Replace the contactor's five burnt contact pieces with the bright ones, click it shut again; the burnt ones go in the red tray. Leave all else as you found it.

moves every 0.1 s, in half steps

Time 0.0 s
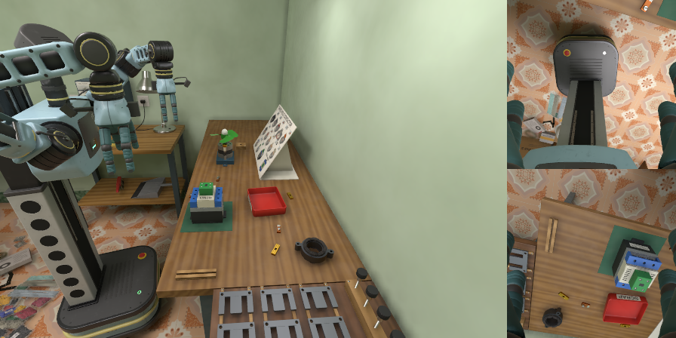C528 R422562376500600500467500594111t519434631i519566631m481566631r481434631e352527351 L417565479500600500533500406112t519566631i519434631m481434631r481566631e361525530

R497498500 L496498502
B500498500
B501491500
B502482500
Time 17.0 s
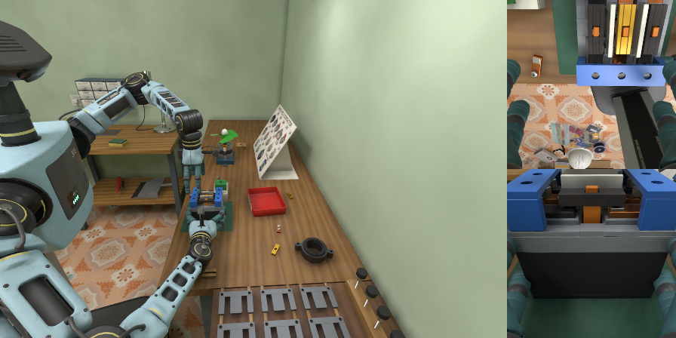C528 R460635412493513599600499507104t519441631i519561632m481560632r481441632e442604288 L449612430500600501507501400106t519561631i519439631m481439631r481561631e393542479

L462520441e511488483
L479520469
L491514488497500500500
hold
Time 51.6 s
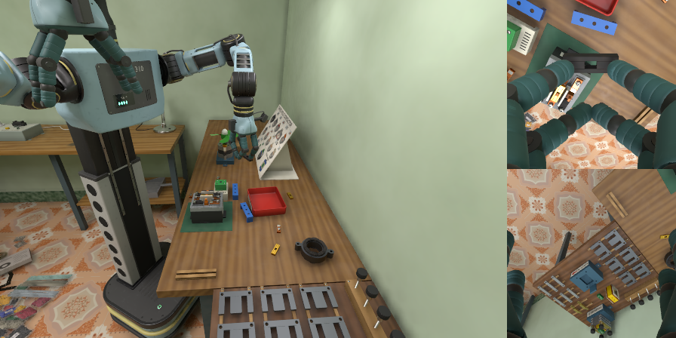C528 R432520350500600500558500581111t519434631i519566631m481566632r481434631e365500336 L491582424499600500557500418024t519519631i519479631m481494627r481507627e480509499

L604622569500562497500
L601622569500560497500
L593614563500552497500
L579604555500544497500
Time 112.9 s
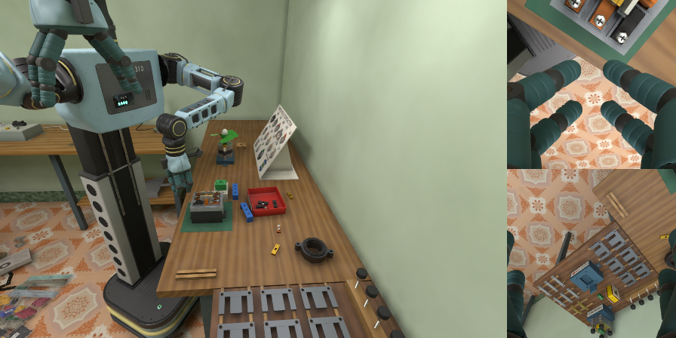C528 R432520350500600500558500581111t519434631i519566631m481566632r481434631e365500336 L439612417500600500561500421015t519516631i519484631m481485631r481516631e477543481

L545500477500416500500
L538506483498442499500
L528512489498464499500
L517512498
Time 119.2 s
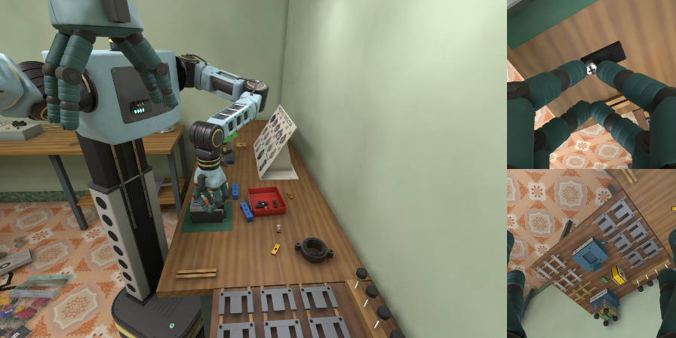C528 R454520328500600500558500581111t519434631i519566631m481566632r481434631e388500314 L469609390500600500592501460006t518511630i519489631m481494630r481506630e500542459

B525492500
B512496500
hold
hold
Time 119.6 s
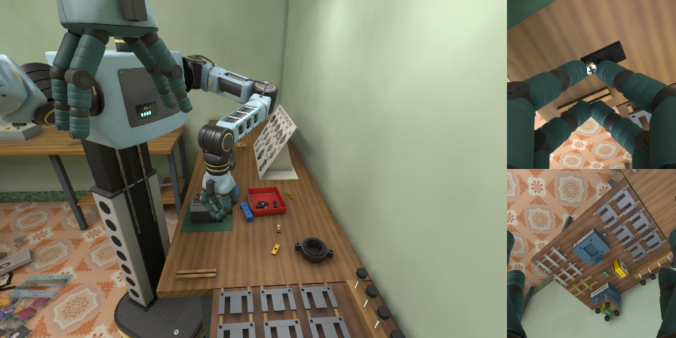C528 R460520322500600500558500581111t519434631i519566631m481566632r481434631e393500309 L476609384500600500592500460006t518511630i519489631m481494630r481506630e505542454

hold
hold
hold
hold
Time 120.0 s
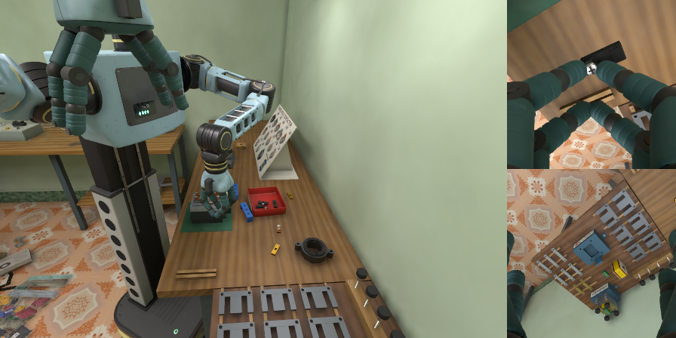C528 R459520323500600500558500581111t519434631i519566631m481566632r481434631e393500309 L475609385500600500592500460006t518511630i519489631m481494630r481506630e505542454

hold
hold
L502492511498502499500
L510488523497506500500
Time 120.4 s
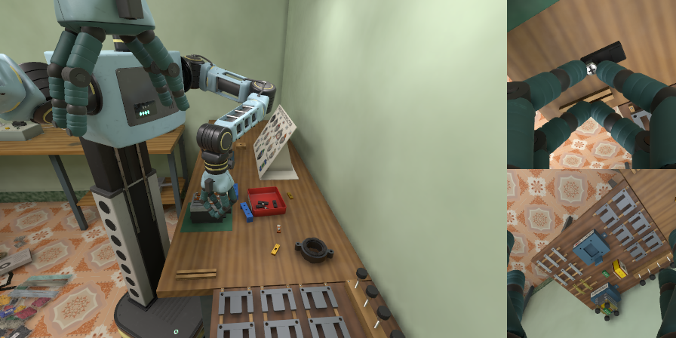C528 R459519323500600500558500581111t519434631i519566631m481566632r481434631e393500309 L475608385500600500592500460006t518511630i519489631m481494630r481506630e505542455

L526492548495520504500
L543502575491538506500
L560516606486558509500
L572524627482572514500
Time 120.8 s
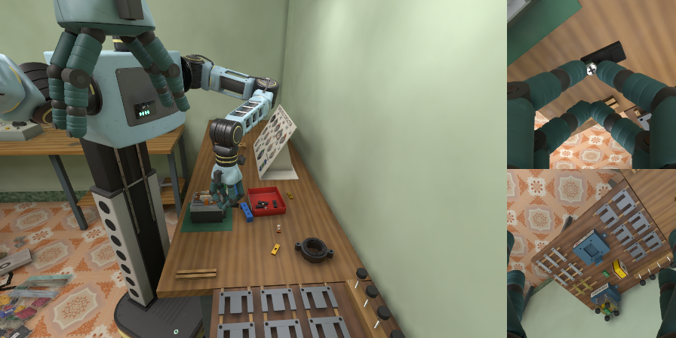C528 R460520322500600500558500581111t519434631i519566631m481566632r481434631e393500309 L482608395497600495583500444006t518511630i519489631m481494630r481506630e509541469

L578530639484582518500
L581532642484586521500
L582534640487588523500
L583534639489588524500
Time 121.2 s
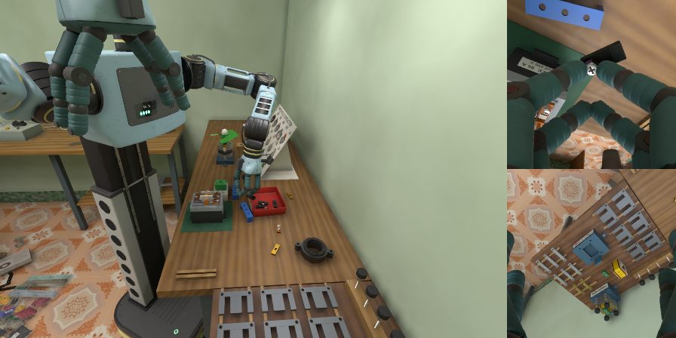C528 R460519323500600500558500581111t519434631i519566631m481566632r481434631e393500309 L495614418481598490548501412006t518511630i519489631m481494630r481506630e507540497

L583534639492588524500
L580534636493586525500
L574532624497576523500
L560532606501562518500
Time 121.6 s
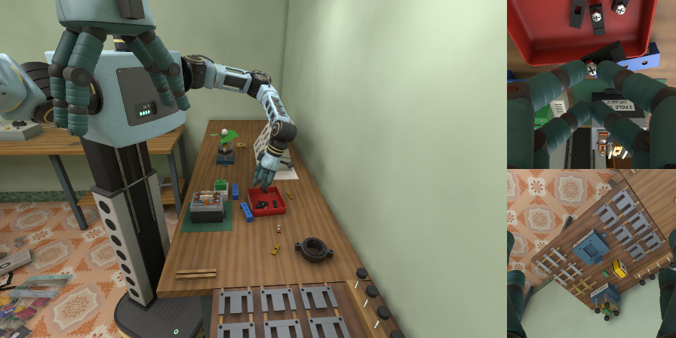C528 R460519323500600500558500581111t519434631i519566631m481566632r481434631e393500309 L508619441464593499501499400006t518511630i519489631m481494630r481506630e503540508

L543530575502542511500
L525528547501524506500
R497500500 L511518521502512501500
hold
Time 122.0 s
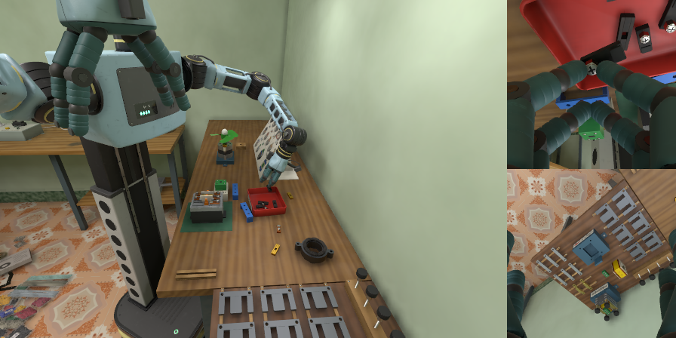C528 R460519323500600500558500581111t519434631i519566631m481566632r481434631e393500309 L514624451459591506483499402006t518511630i519489631m481494630r481506630e503541508

L499502502
hold
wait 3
L498498499
hold
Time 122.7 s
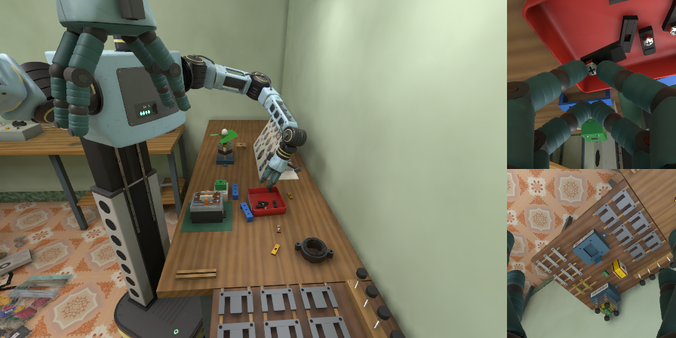C528 R460520323500600500558500581111t519434631i519566631m481566632r481434631e393500309 L514625451460591507482500402006t518511630i519489631m481494630r481506630e503541508

hold
hold
L497508500e504500491
L498520499e504504488
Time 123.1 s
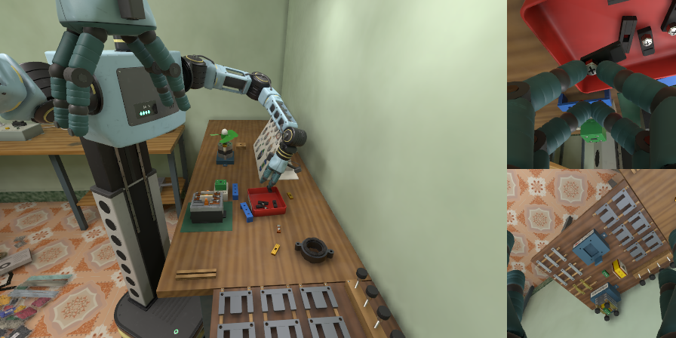C528 R460520323500600500558500581111t519434631i519566631m481566632r481434631e393500309 L514625451460591507482500402006t518511630i519489631m481494630r481506630e503541508

L498538499t500495499i500510496e505510484
L498550499
L498550499
L498542499
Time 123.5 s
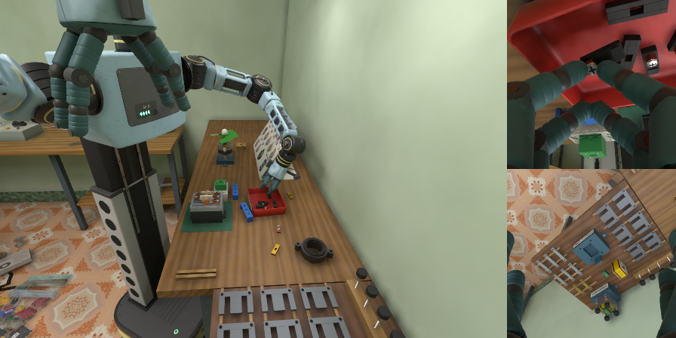C528 R460520323500600500558500581111t519434631i519566631m481566632r481434631e393500309 L514633451460591508482500402006t518511631i519490630m481494630r481506630e504544505

L498526499
L497516500
hold
hold
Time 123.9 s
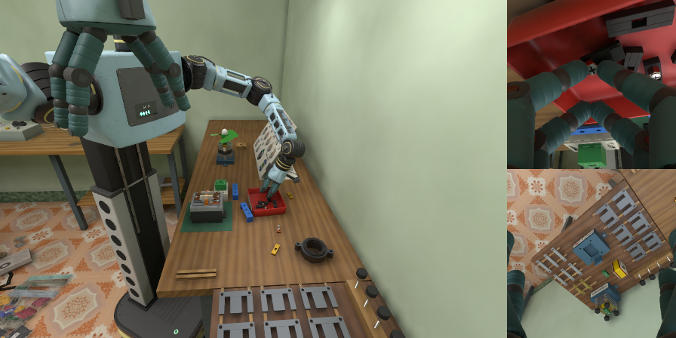C528 R460520323500600500558500581111t519434631i519566631m481566632r481434631e393500309 L514636450460591508482500402006t518512631i519490630m481494630r481506630e504546503

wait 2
Lt500497498i500505498m500504498r500496498
Lt501500500i500499500m500500501r500501500
Lt500502500i500498500m500498500r500502500
Lt500504500i500496500m500496500r500504500
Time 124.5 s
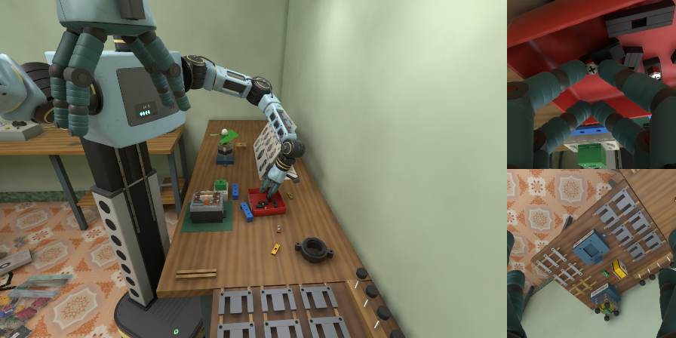C528 R460520323500600500558500581111t519434631i519566631m481566632r481434631e393500309 L514636450460591507482500402009t519513631i519488631m481493631r481507630e504546503

Lt500504500
Lt500502500i500498500m500495500r500506500
Lm500495500
Lm500496501r500505501
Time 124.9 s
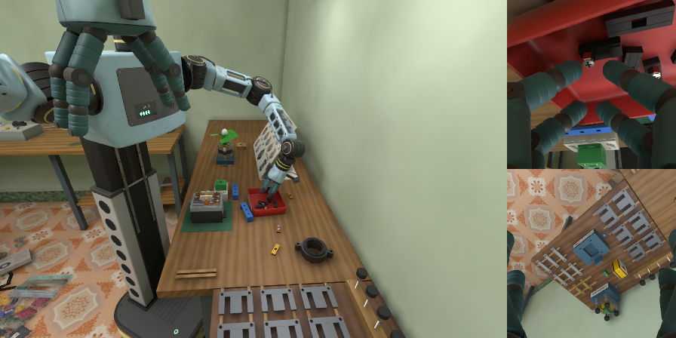C528 R460520323500600500558500581111t519434631i519566631m481566632r481434631e393500309 L514636450460591507482500402014t519516631i519485631m481488630r481512630e504546503

L499498502m500497501
L499494502
L499488502i500499500
L499482502
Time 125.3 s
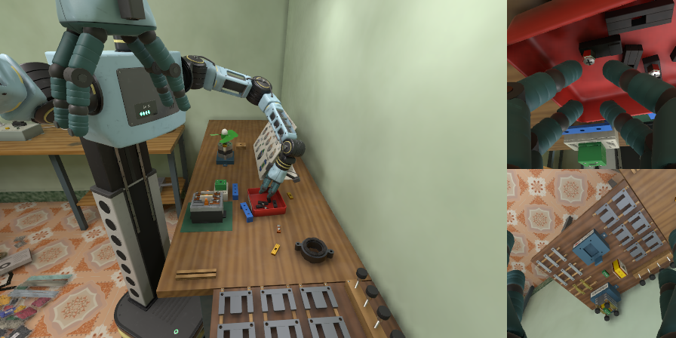C528 R460520323500600500558500581111t519434631i519566631m481566632r481434631e393500309 L514635450460591507482500402015t519516631i519485631m481485631r481515631e504545503

L499476494498494499500
L504472485498486499500
L507474470498468496500
L510480457500448493500
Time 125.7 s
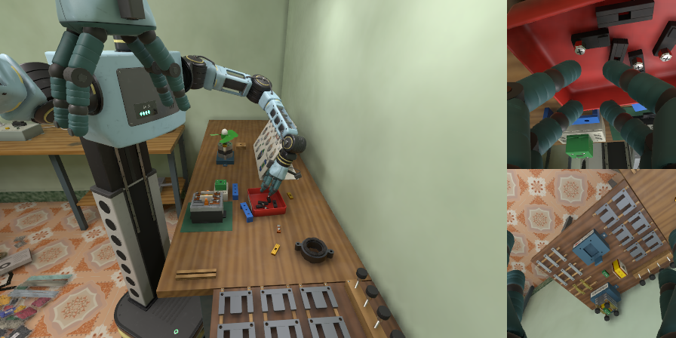C528 R460520323500600500558500581111t519434631i519566631m481566632r481434631e393500309 L515631447461592502492499400015t519516631i519485631m481485631r481515631e504544505

L511488446501426488500
L513492440502408487500
L513496440504398485500
L512496441505392486500
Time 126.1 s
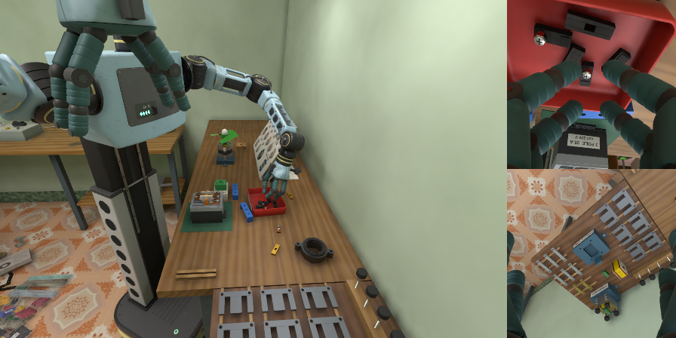C528 R460520323500600500558500581111t519434631i519566631m481566632r481434631e393500309 L518630437471595487543500410015t519516631i519484631m481485631r481515631e503544506

L511496443508392486500
L510496444510392487500e507494488
L510496447510392490500e512494474
L509496449513390492500e514498465
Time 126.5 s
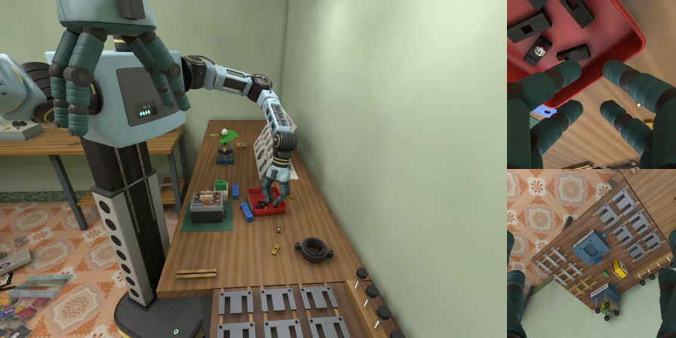C528 R460520323500600500558500581111t519434631i519566631m481566632r481434631e393500309 L520629427489597480588500452015t519516631i519484631m481485631r481515631e504543504

L510496447514390495500e515506454
L510498447515390496500e516510442
L511498446516390499500
L512498444516390502500
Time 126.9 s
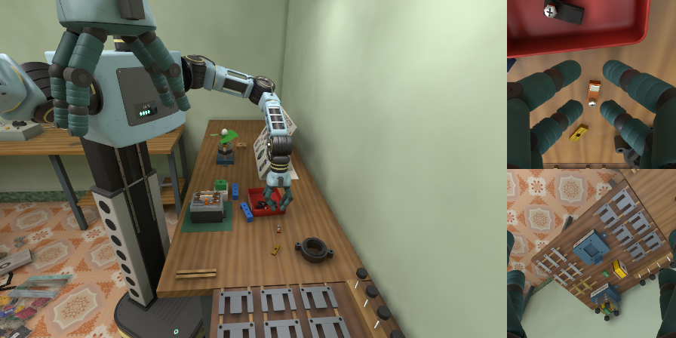C528 R460520323500600500558500581111t519434631i519566631m481566632r481434631e393500309 L523629418501599487599500513015t519516631i519484631m481485631r481515631e506544496

L513498440515392504500
L516498436514392505500
L515500434511400508500
L514502438508412509500
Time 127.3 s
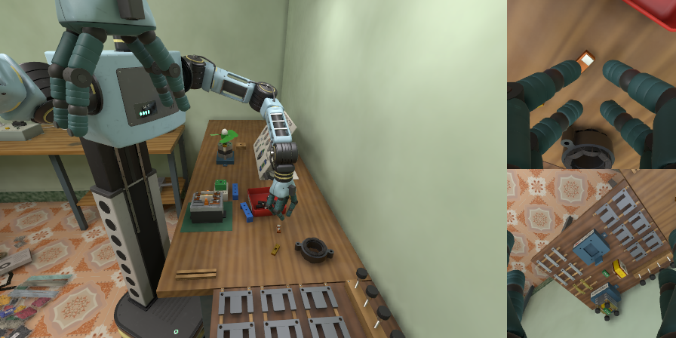C528 R460520323500600500558500581111t519434631i519566631m481566632r481434631e393500309 L526629408502600497574500568015t519516631i519484631m481485631r481515631e508547481

L512506448507432508500
L509514462505456504500
L504514475502476501500
hold
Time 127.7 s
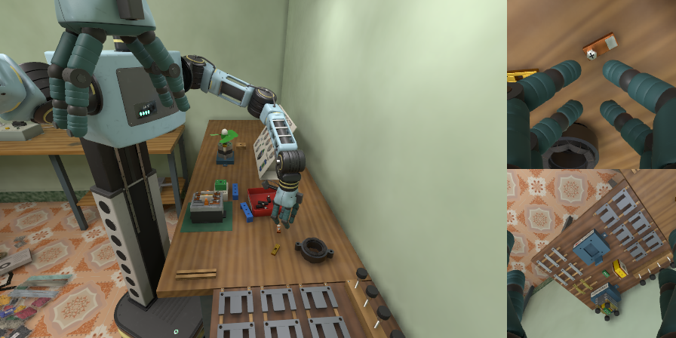C528 R460520322500600500558500581111t519434631i519566631m481566632r481434631e393500309 L527632401500600500554500584015t519516631i519484631m481485631r481515631e506550470

hold
hold
hold
hold
L500500503
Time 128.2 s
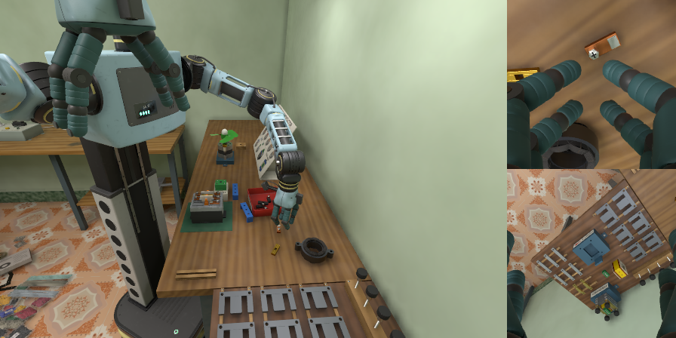C528 R460520323500600500558500581111t519434631i519566631m481566632r481434631e393500309 L527632401500600500553500585015t519516631i519484631m481485631r481515631e506550470

L502500504
hold
hold
hold
L499506502500498500500
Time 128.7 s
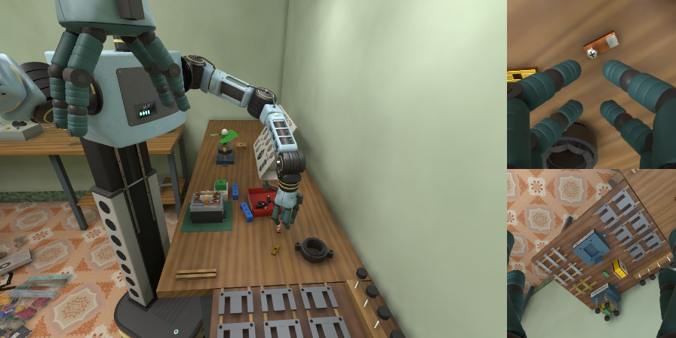C528 R460520323500600500558500581111t519434631i519566631m481566632r481434631e393500309 L527632401500600500553500585015t519516631i519484631m481485631r481515631e506550470

L499516502
L499530502
L500538503500498500500
L499536504
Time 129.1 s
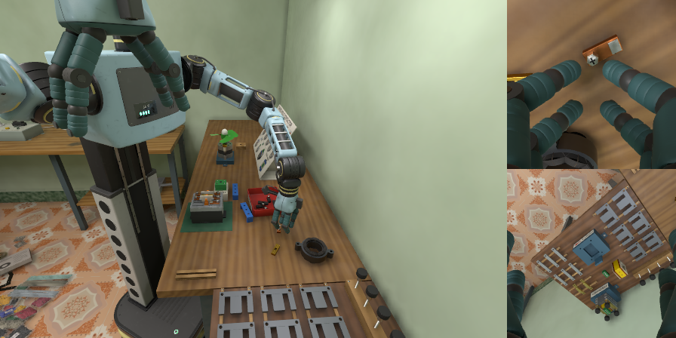C528 R460520323500600500558500581111t519434631i519566631m481566632r481434631e393500309 L528637401500600500552500585015t519516631i519484631m481485631r481515631e505552469

L500530503
L498522503
L499514502
hold
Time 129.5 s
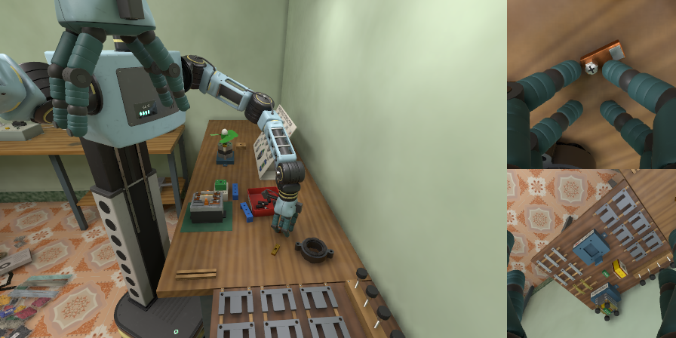C528 R460520323500600500558500581111t519434631i519566631m481566632r481434631e393500309 L528640401500600500552500585015t519515631i519484631m481485631r481515631e504554467

hold
hold
hold
Lt500496500i500504500m500505500r500495500
hold
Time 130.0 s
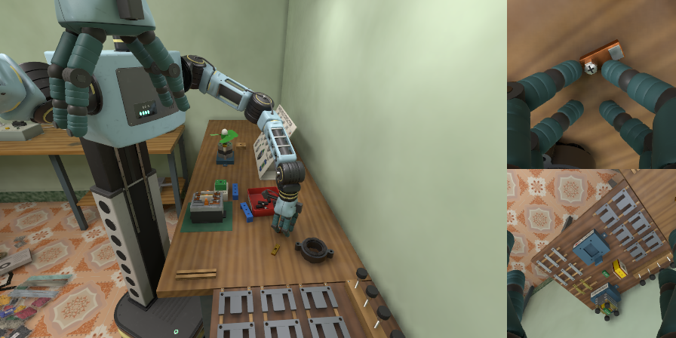C528 R460520323500600500558500581111t519434631i519566631m481566632r481434631e393500309 L528640401500600500552500585014t519515631i519485631m481486631r481515631e504555467

Lt500496500i500504500m500505500r500495500
Lt500495500i500504500m500506500r500494500
Lt499500500i500499500m500505500r500495500
Lt500501500m500505500r500495500
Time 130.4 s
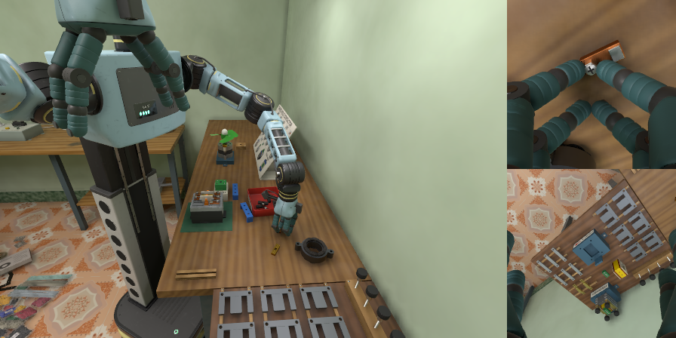C528 R460520323500600500558500581111t519434631i519566631m481566632r481434631e393500309 L528641401500600500552500585009t518512631i519487631m481493632r481507632e504555467

Lt500497499i500505498m500504498r500496498
Lt500493497i500511496m500508495r500492495
L499498502i500511496m500508495r500492495
L498496503t500493498m500508496r500492496
L498490503t500494498
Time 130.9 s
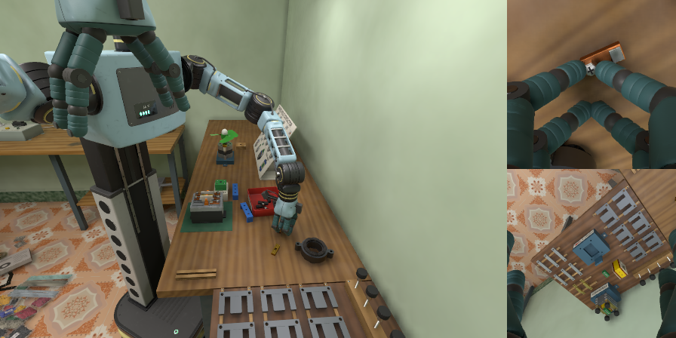C528 R460520322500600500558500581111t519434631i519566631m481566632r481434631e393500309 L528641401500600500552500586006t519510630i519488631m481494630r481506630e504555467

L498484503
L499476502i500510496
L499464502
L499458502
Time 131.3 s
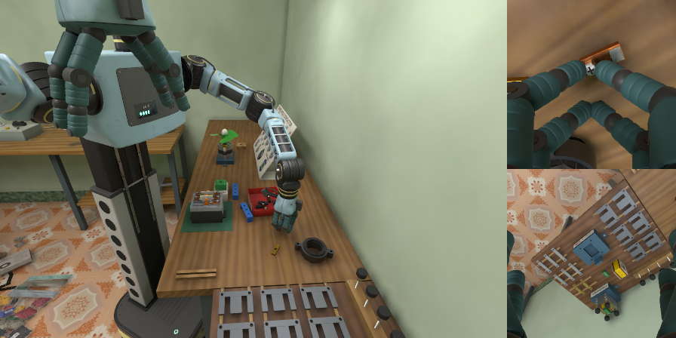C528 R460520323500600500558500581111t519434631i519566631m481566632r481434631e393500309 L528637401500600500552500585006t519510631i519488631m481494630r481506630e505553468

L499460502
L498470503
hold
hold
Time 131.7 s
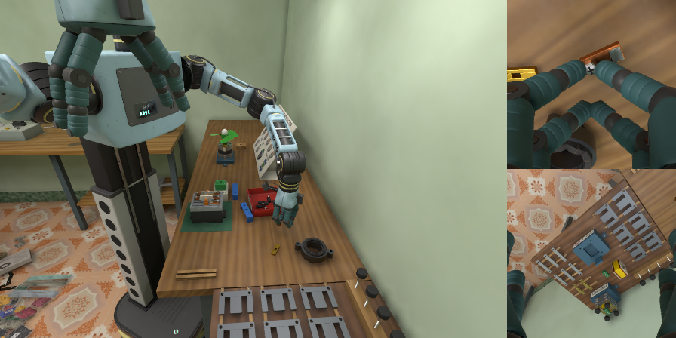C528 R460520323500600500558500581111t519434631i519566631m481566632r481434631e393500309 L527632401500600500552500586006t519510631i519488631m481494630r481506630e506551470

L500498503
hold
hold
L490490503499502502500
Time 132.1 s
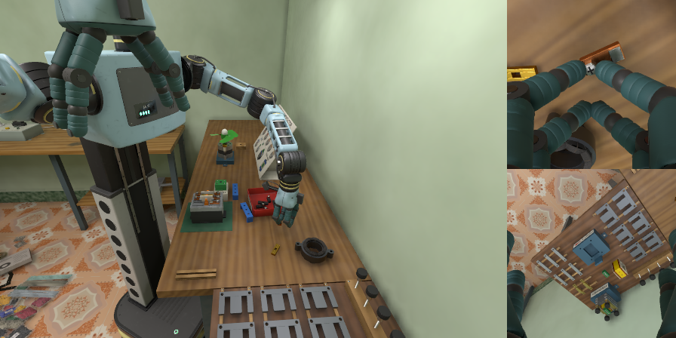C528 R460520323500600500558500581111t519434631i519566631m481566632r481434631e393500309 L528632401500600500552500586006t519510631i519488631m481494630r481506630e506551470

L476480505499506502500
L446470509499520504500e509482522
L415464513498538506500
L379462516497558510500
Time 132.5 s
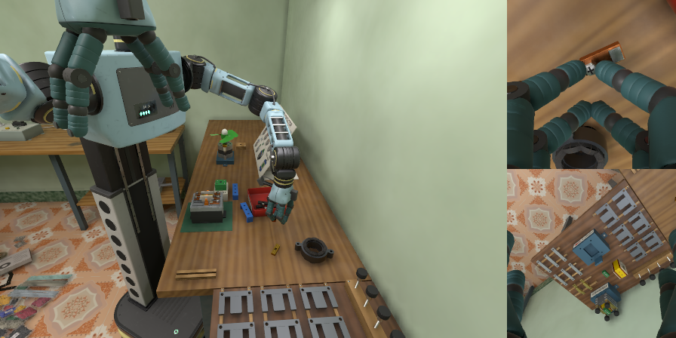C528 R460520323500600500558500581111t519434631i519566631m481566632r481434631e393500309 L521628402499600499560502580006t519510631i519488631m481494630r481506630e507548474

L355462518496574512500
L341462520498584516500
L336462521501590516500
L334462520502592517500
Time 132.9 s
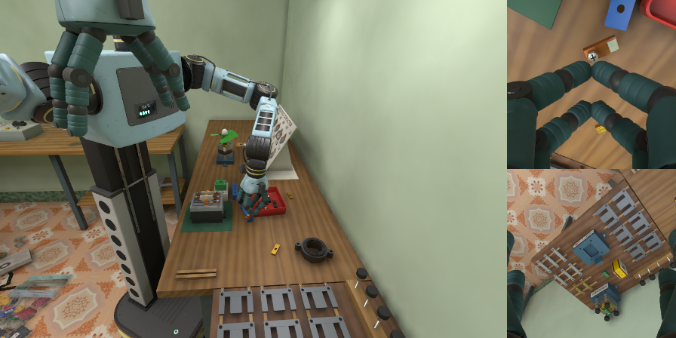C528 R460520323500600500558500581111t519434631i519566631m481566632r481434631e393500309 L496622404491600500588508546000t519507629i519494629m481494630r481506630e508547478

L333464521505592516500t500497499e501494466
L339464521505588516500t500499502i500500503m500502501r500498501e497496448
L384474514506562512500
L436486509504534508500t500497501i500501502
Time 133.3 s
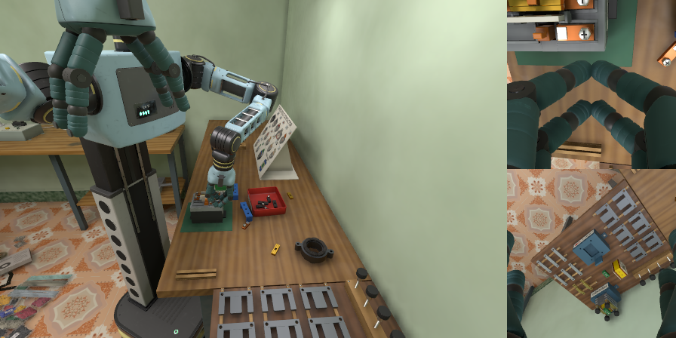C528 R460520322500600500558500581111t519434631i519566631m481566632r481434631e393500309 L470616407485599508599515500000t519507631i519493631m481493632r481507632e508546472

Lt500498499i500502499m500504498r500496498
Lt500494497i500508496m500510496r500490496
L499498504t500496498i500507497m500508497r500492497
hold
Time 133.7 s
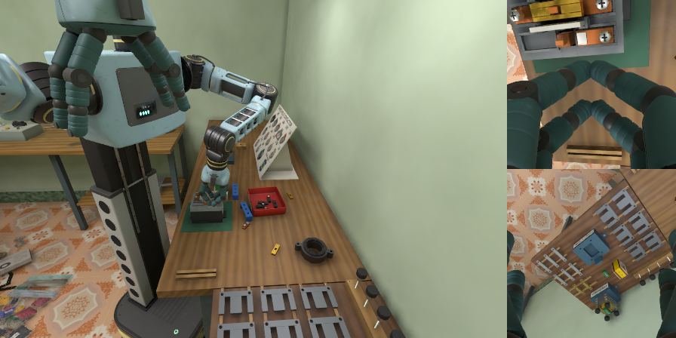C528 R460520323500600500558500581111t519434631i519566631m481566632r481434631e393500309 L467615408484598510598517495000t519506631i519493631m481494632r481506632e508546470

Li500506498m500507497
Li500505498r500493497
Lt500499499i500503498m500504497r500496497
Lt500504500i500497500m500497499r500503499
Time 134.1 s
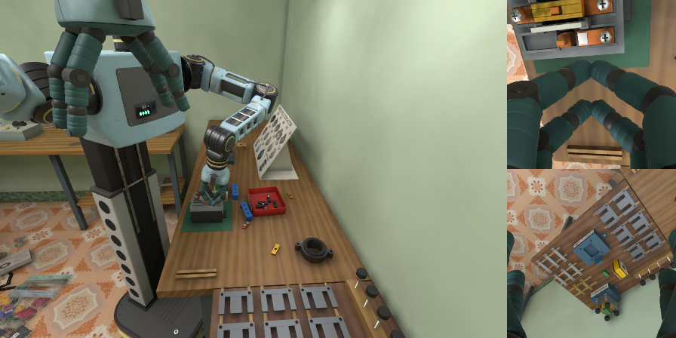C528 R460520322500600500558500581111t519434631i519566631m481566632r481434631e393500309 L467615408484598510598517495000t519506631i519493631m481494632r481506632e508546470

Lt500509500i500492500m500491499r500509499
Lt500509500i500491500m500490500r500510500
Lr500507500
Lm500496500
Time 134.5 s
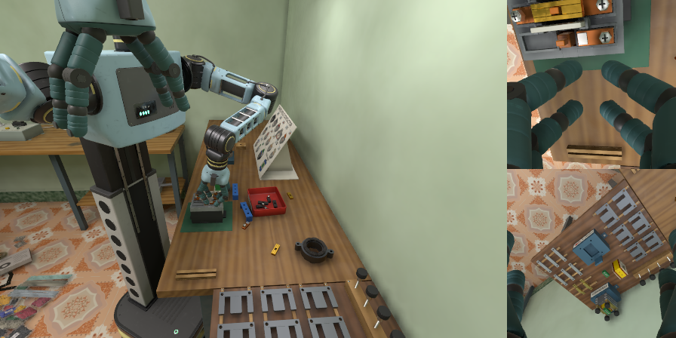C528 R460520322500600500558500581111t519434631i519566631m481566632r481434631e393500309 L467615408484598510598517495013t519515631i519485631m481485631r481515631e508546470

Li500499500m500499500
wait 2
L499498502
L499496502
L499492502
L506490502498498499500
L517490501498492499500
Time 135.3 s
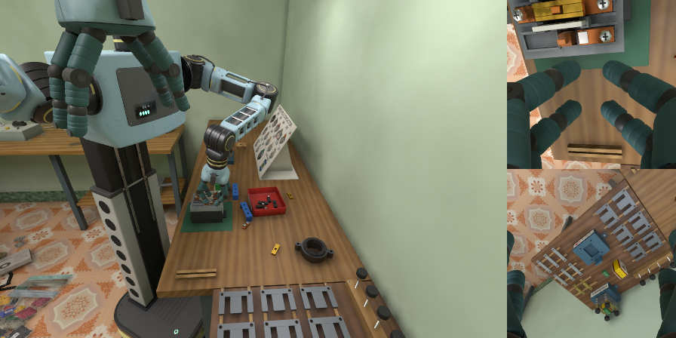C528 R460520322500600500558500581111t519434631i519566631m481566632r481434631e393500309 L467614408484598510599517495015t519516631i519484631m481484631r481516631e508546470

L538504496496480495500
L560522493496464489500
L586546490495444484500
L605562487494430478500
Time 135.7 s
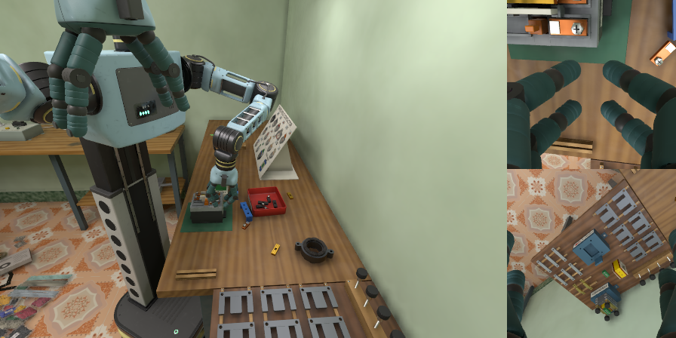C528 R460520322500600500558500581111t519434631i519566631m481566632r481434631e393500309 L474616407486599506599513508015t519516631i519484631m481484631r481516631e508546474

L609568485494428478500
L599566485496436479500
L573556490496454485500
L544544495498474489500
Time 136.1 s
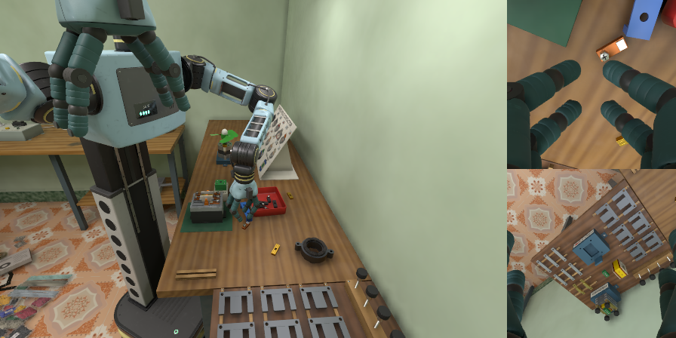C528 R460520323500600500558500581111t519434631i519566631m481566632r481434631e393500309 L493628403497600501588502548015t519516631i519484631m481484631r481516631e507550475

L520530500
hold
hold
L499500502
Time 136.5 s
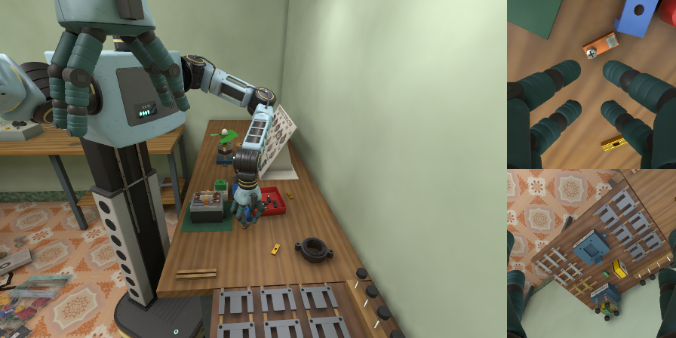C528 R460520323500600500558500581111t519434631i519566631m481566632r481434631e393500309 L496632403500600500586500552015t519516631i519484631m481484631r481516631e506551475

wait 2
L499506502
L499516502
L499530502
L499538502
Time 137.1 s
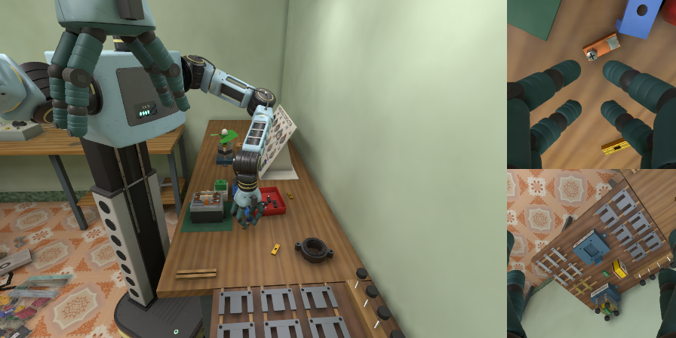C528 R460520323500600500558500581111t519434631i519566631m481566632r481434631e393500309 L496634403500600500586500552015t519516631i519484631m481484631r481516631e506552474

L499536502
L499532502
L499520502
L499514502
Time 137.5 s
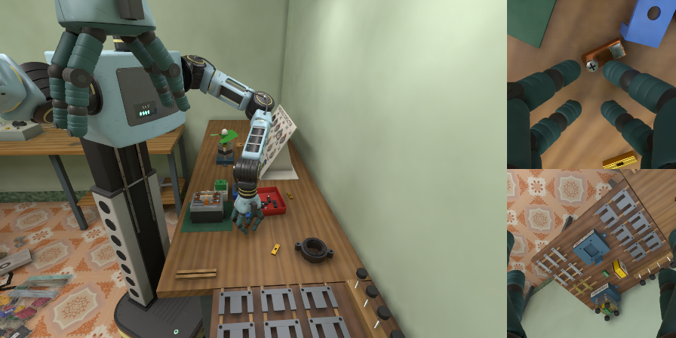C528 R460520322500600500558500581111t519434631i519566631m481566632r481434631e393500309 L496640403500600500586500552015t519516631i519484631m481484631r481516631e504555473

hold
hold
hold
Lt500496500i500505500m500505500r500495500
hold
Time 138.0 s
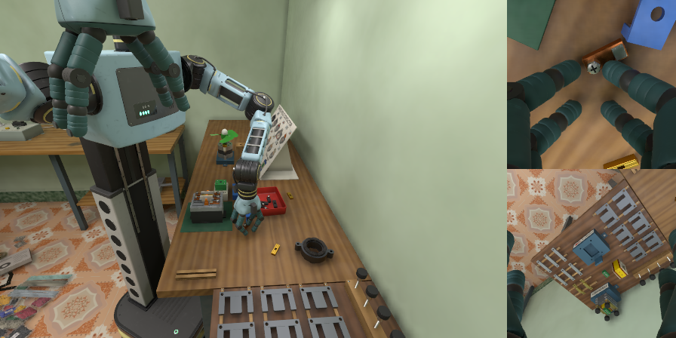C528 R460520323500600500558500581111t519434631i519566631m481566632r481434631e393500309 L496641403500600500586500552014t519515631i519485631m481485631r481515631e504556473

Lt500496500i500505500m500505500r500495500
Lt500496500i500505500m500505500r500495500
Lt500501500i500500499m500505500r500495500
Lt500501500m500505500r500495500
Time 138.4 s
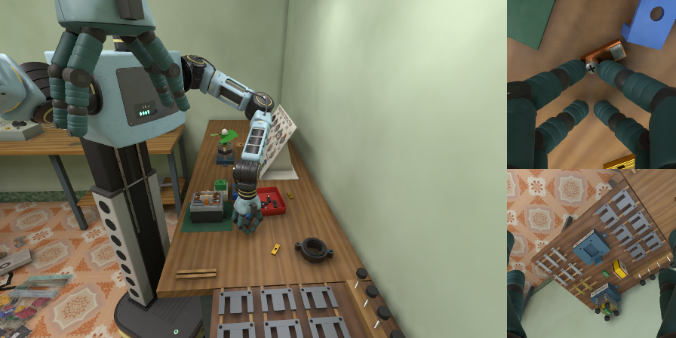C528 R460520323500600500558500581111t519434631i519566631m481566632r481434631e393500309 L496641403500600500586500552008t519512631i519488632m481491631r481509631e504555473

Lm500505500r500495500
Lt500496499i500506498m500503498r500497498
Lt500493498i500511497m500508496r500493496
Li500511496m500508495r500492495
hold
L499498502
